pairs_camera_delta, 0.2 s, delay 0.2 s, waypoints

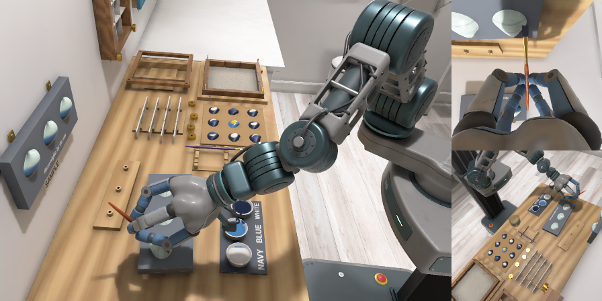R -156 138 662, -87 42 27, -31 -1 -95, 13, tips 0 -15 157, 15 0 158, 0 17 157, -15 0 157. Base. Camera 670, 8 -76 -64

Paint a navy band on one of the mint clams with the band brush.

position x=-4 y=+7 z=+6 rotation rx=+0.0 ry=+0.0 rz=-0.1 grip=-12 thumb thumb_x=+0 thumb_y=+7 thumb_z=-4 index index_x=-13 index_y=-2 index_z=-6 middle middle_x=+1 middle_y=-10 middle_z=-5 ring ring_x=+11 ring_y=-2 ring_z=-5
